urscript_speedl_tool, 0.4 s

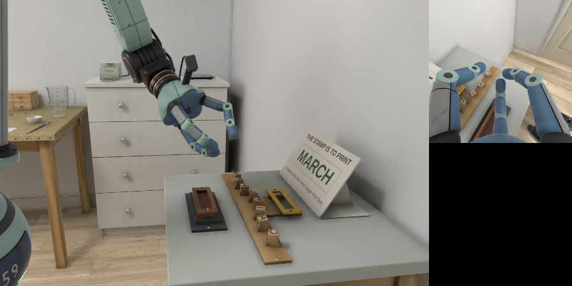R 4 164 547, 59 52 -62, -80 51 -33, 24, tips 0 -36 147, 10 6 147, -10 6 147. Base. Camera 351, 1 28 96, 100 -2 0

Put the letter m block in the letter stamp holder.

speedl(in_tool([-0.165, -0.024, -0.034, 0.17, -0.61, 0.47]), a=5)
rq_move(212)
set_thumb([0.000, 0.000, 0.000])
set_index([0.000, 0.000, 0.000])
set_middle([0.000, 0.000, 0.000])
set_base([0.000, 0.000, 0.000])
